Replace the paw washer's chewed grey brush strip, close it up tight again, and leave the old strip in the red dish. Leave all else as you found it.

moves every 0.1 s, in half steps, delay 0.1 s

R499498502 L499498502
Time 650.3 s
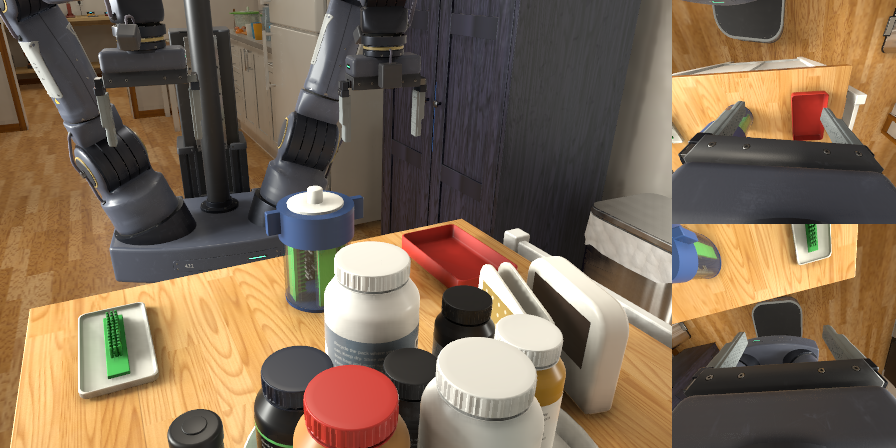C524 R431555446500600500403500475110e369501494 L516562471500600500597500525110e510503549

R499494502 L498492501
R499480504e500482500 L498480501e500482500
R499462504e499464502 L497464503e499464502
R499452502e500454500 L499452504e499454502
R498454501e500456500 L499452502e500456500
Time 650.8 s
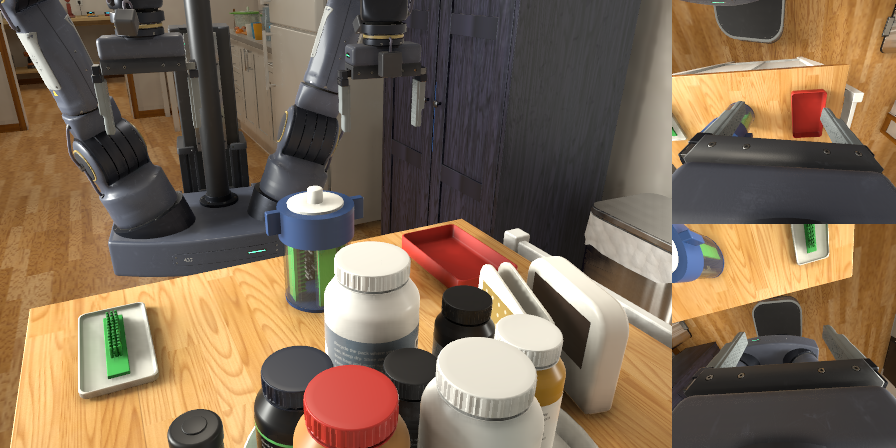C524 R431550447500600500403500475110e369498494 L516557471500600500597500525110e510499549

R498464501e500458500 L499462502e501458498
R499478502e500472500 L499478502e500472500
hold
hold
hold
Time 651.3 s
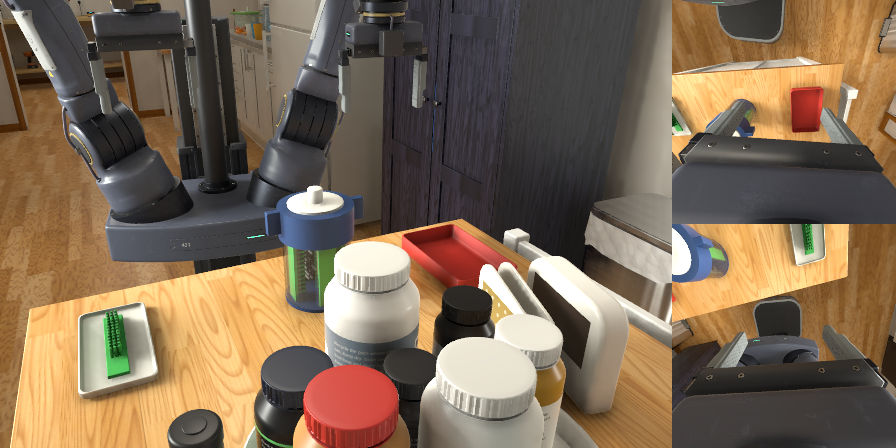C524 R431544446500600500403500475110e369489494 L516550471500600500597500525110e510491549

hold
hold
B501504506
B504512521
B507522538
B509527546
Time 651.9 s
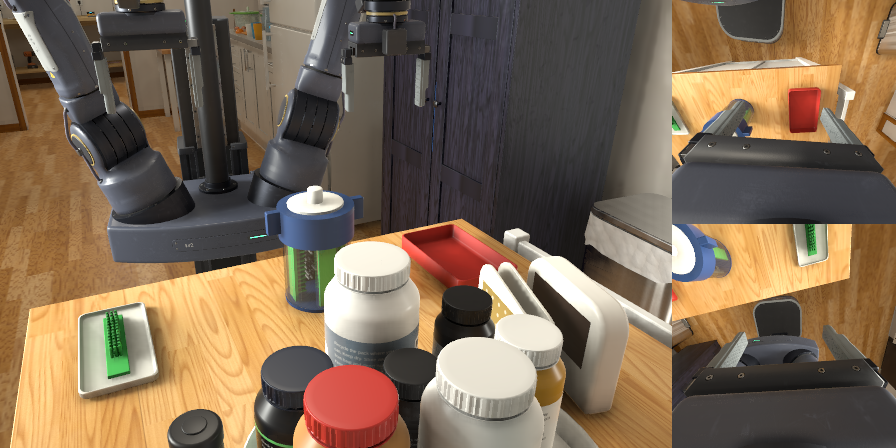C524 R433544446500600500403500474110e372490492 L518550472500600500597500526110e512491550

B508525542
B505516528
hold
hold
L492498500
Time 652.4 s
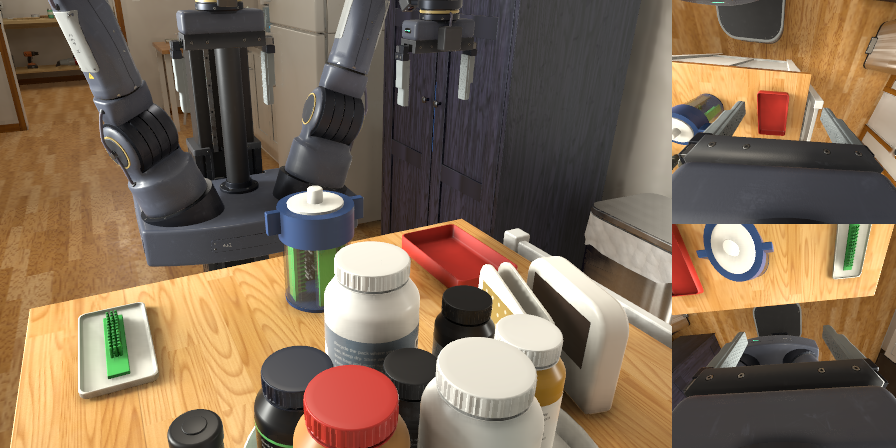C524 R458544448499600500408499461110e389490485 L539551484499600500592501539110e521491560

hold
hold
hold
hold
hold
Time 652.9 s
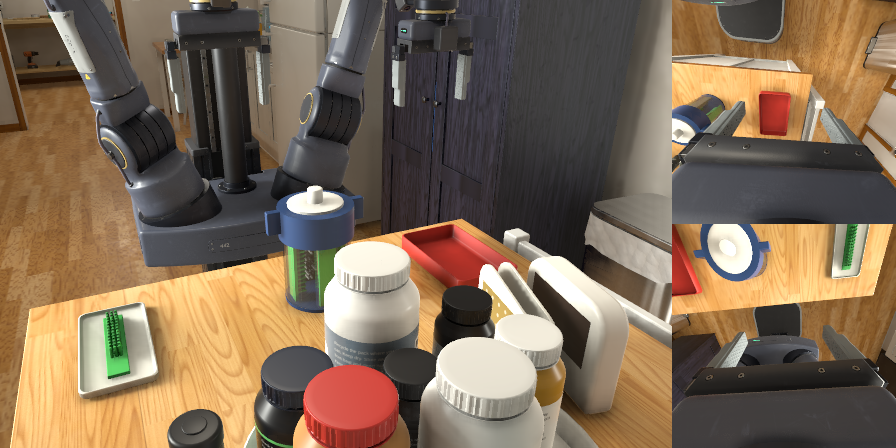C524 R457544447500600500408500462110e389490485 L538551483500600500592500538110e520491560

R504506493500514500460 L490506497500490508500
R509514484500530500460 L480516490501480519500
R516520475500544500460 L472526481502472528500
R520526468500554500500 L465530477502464536500
R523528465498558499500 L463532476501460538500
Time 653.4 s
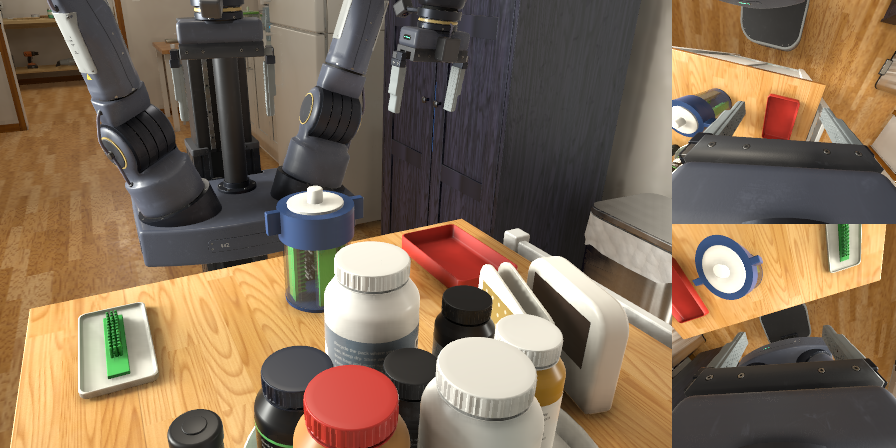C524 R460547443500600501401500485102e392490483 L534555480485599500584513553110e522491556

R523530465498562499460 L462532474503460540500
R522528467498562499460 L462530474503460540500
R521528465500562500500 L462530472501460540500
R521528465500562500500 L464530473501460540500
R521530465499562498500 L464530473501460540500
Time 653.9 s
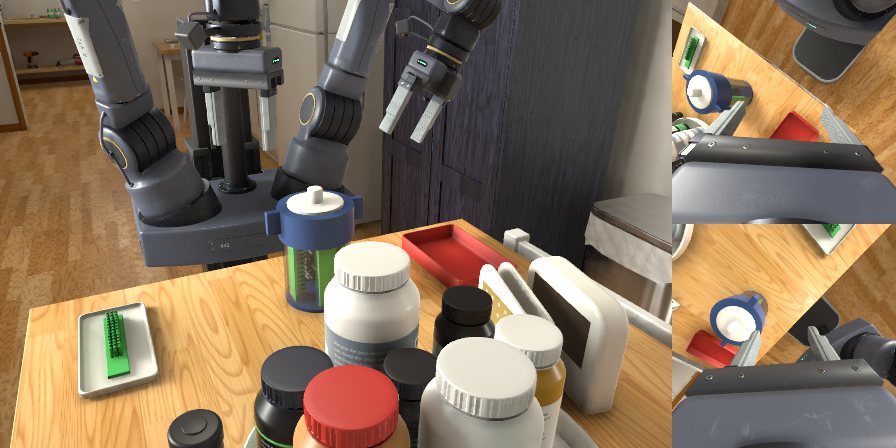C524 R466555433499600501409499542060e401491477 L524564473451586490549537579110e525491550

R522528467498560499500 L464528473503460539500
R522528467498560499500 L465528471503460539500
R520528466500560500500 L467528469501460538500
R518524468500554500500 L473524473500464534500
R514518475498542499500 L479518481500472527500
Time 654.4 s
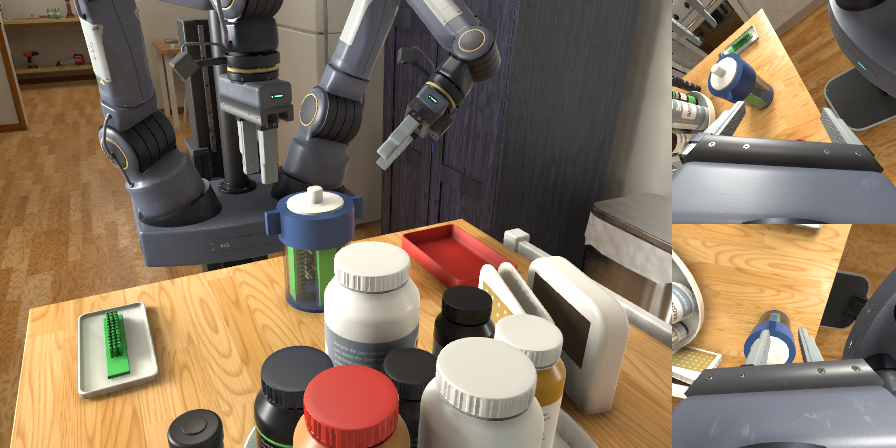C524 R472562424499600500441499581040e411494472 L516571465432567471506544589110e528493545

R509512484498528499500 L485512487501480519500
R504506495499514498500 L491504495
L496500501499498502500
R498498501500500500500
R498498501 L498498501
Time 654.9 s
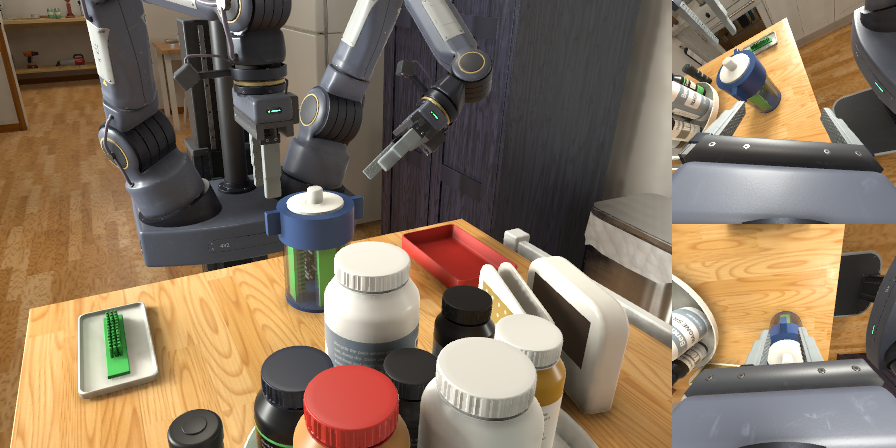C524 R474566420500600500461500592040e415495471 L513574462428557461485543589110e530493543

hold
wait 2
R497498503 L495498503
hold
hold
R498498501
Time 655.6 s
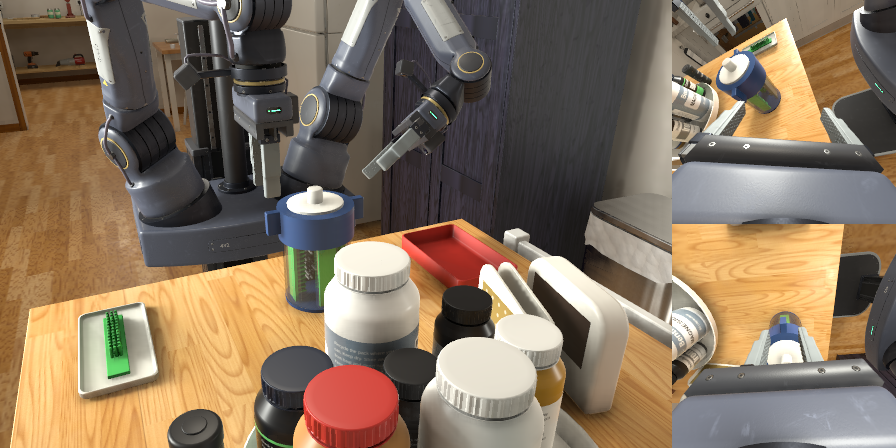C524 R474566421500600500461500592040e415495471 L512574462428557461486543589110e529493543

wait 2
R498520501500500500494 L493502496500492506500
R499542502 L486508490502484515500
R499552502 L482516482501476523500
R498552501 L480522477502470530500
R498546501 L478522475501468532500
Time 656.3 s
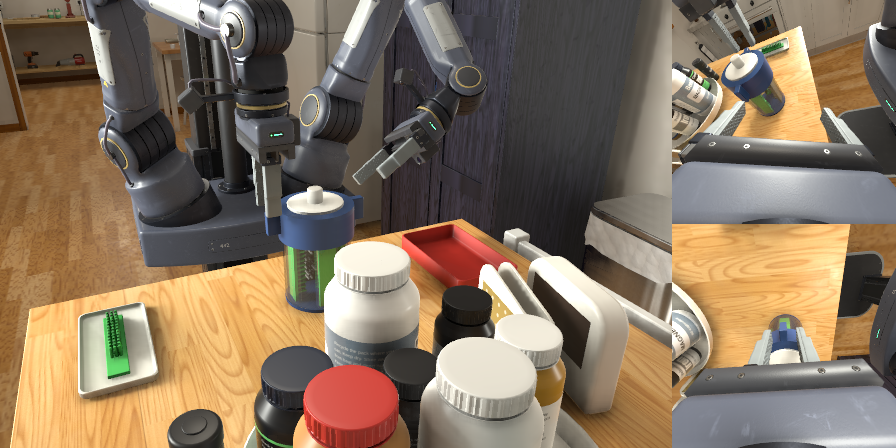C524 R474574421499600500461500592034e416496470 L510576459427548452469539586110e531494541

R497540503500500500466 L476522474500466534500
R498522501 L476522474500464534500
R498508501 L478524475502464534500
L478524475502466534500
L480524475502466534500
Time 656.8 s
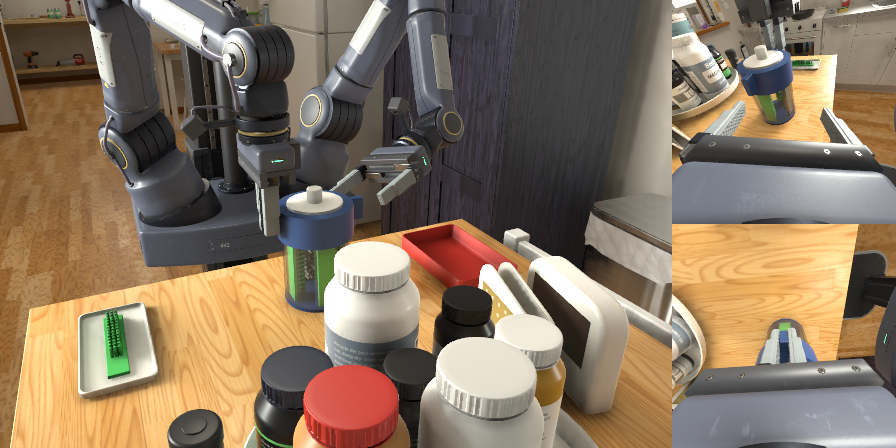C524 R474581421499600500461500592011e417497468 L504582453433529432437525573110e537498533

L482522476501468532500
L484520478502470530500
L488514484502476521500
L493510489502482515500
L495504494
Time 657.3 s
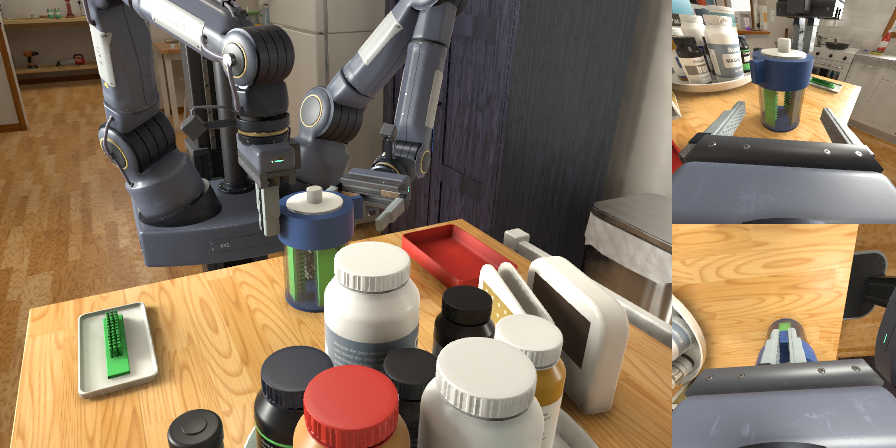C524 R474581421499600500461500592011e417497468 L500588446449514415414502551110e545507521

L498500499499498502500
hold
hold
R496500507500510500500 L485510481
R494500515500522500500 L473520458
R494500521500534500500 L466522446
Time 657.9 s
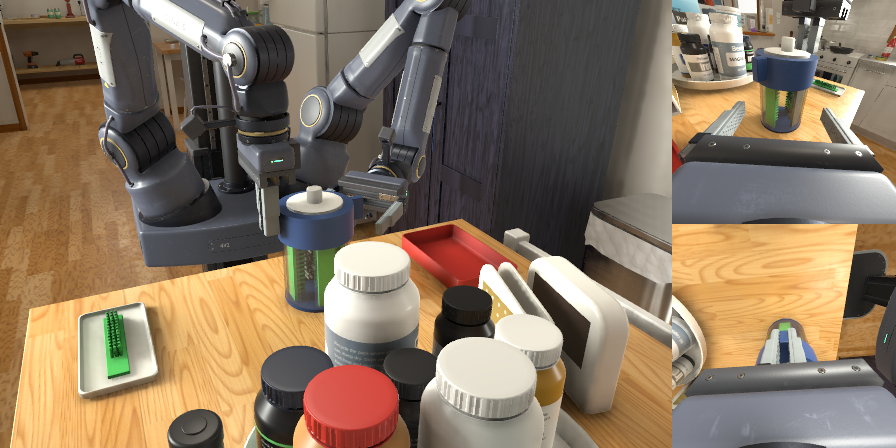C524 R474581421499600500463500593011e417497468 L499590444451513414413500549110e546510518

R494500527500544500500 L467518444
R495500536501554498500 L466514446
R497500539501560498500 L469510451
R503500540500564500500 L473504457
R507500540500564500500 L477504464
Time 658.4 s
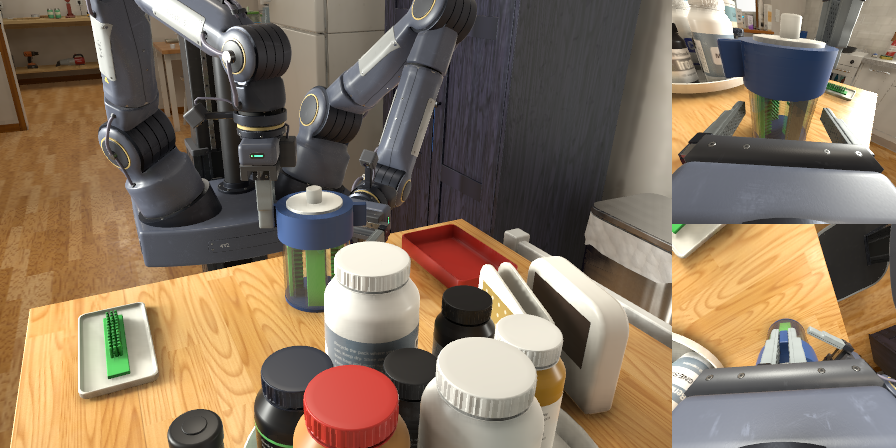C524 R473581428500600500506500600011e416494474 L490595430451512414413500550110e544517503

R509500534501556498500 L487500480
R509500526501544498500 L495498494
R510500522501534498500e518496522
R508500515501524498500e528496533 L499498502500500500460
R503500509498512499500e522498525 L499500502500500500460
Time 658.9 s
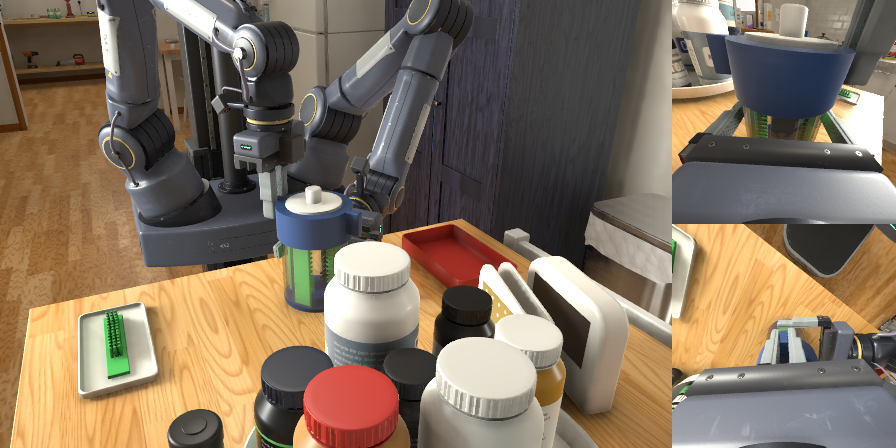C524 R475581436499600500551500586011e419492481 L487595424451513414413500550110e542518500

L499500502500500500460
hold
L498498501500500500460
L497498503500500500490
L497498503498500499490
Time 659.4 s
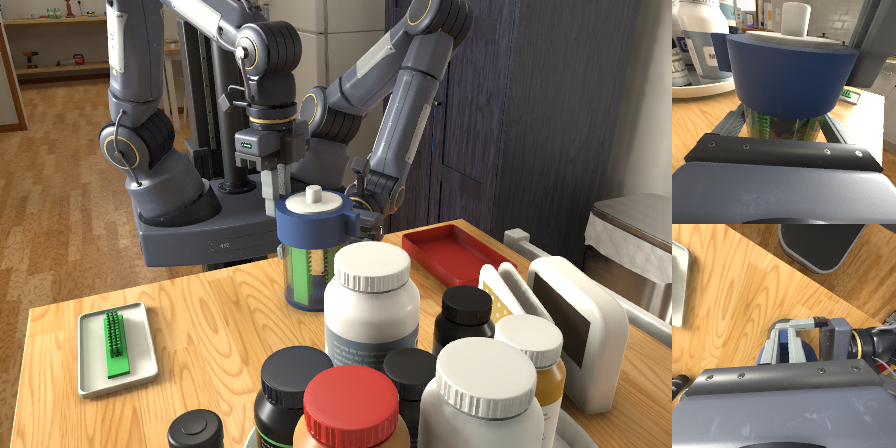C524 R475581437499600500556500583011e421491484 L488595424451513414413500549098e542518500

R497500497500492500500 L497498503498500499490
R494500492500484500500e506502500
R490500484500472500500e508502500
R489500480498460499500
R488500471498448499500
